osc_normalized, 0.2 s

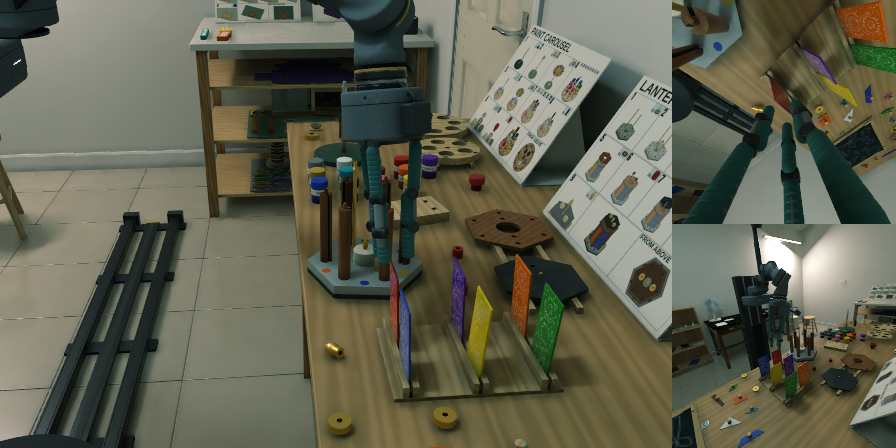R 709 -290 964, 5 -27 -96, 100 0 5, 30. Base. Camera 564 -1033 1360, 9 90 -43, 100 -10 0

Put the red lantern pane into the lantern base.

[0.006, -0.027, -0.075, 0.000, 0.000, 0.000, 0.66, 0.000, 0.000, 0.000]
